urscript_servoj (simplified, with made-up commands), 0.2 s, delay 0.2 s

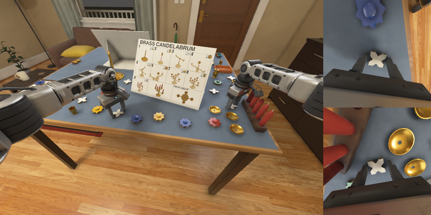R joints 77 49 -86 45 88 -80 -25, 538 -471 13, 0 0 -100, -37 93 0, 55. L joints 79 10 -89 42 -96 82 -110, 591 119 12, 0 0 -100, -62 79 0, 55. Torso joints 365. Base. Camera 122 -15 445, 73 -13 -67, -18 -98 0
right: servoj([1.3477, 0.8498, -1.5088, 0.7882, 1.5411, -1.3902, -0.4413])
right: rq_move(127)
left: servoj([1.3835, 0.1759, -1.5491, 0.7350, -1.6833, 1.4294, -1.9141])
left: rq_move(127)
set_torso([0.365])
set_base([0.000, 0.000, 0.0000])

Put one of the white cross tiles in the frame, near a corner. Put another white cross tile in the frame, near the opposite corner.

right: rq_move(214)
left: servoj([1.3833, 0.1853, -1.5497, 0.7544, -1.6873, 1.4229, -1.8966])
left: rq_move(209)
